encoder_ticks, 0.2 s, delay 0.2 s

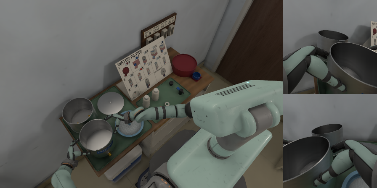R joints 32 6 -51 78 23 -33 90, 456 150 925, -2 82 -58, 100 3 0, 81, tips 12 -11 103, 17 90 104, 3 90 105. L joints 5 41 -2 82 115 -59 10, 449 319 927, 3 -82 -58, -100 -3 0, 81, tips 13 10 103, 17 -91 103, 3 -90 105. Torso joints 371. Base. Camera 31 272 1870, 42 -36 -83, -65 -76 0
2410,2122,1468,2931,2310,1672,3074,81,12,-11,103,17,90,104,3,90,105,2099,2510,2022,2978,3356,1374,2163,81,13,10,103,17,-91,103,3,-90,105,371,0,0,2048

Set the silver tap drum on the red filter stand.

2412,2110,1469,2923,2304,1670,3074,76,12,-11,104,18,88,104,3,90,106,2100,2507,2015,2985,3347,1381,2169,81,13,10,103,19,-88,105,3,-89,105,371,0,0,2048
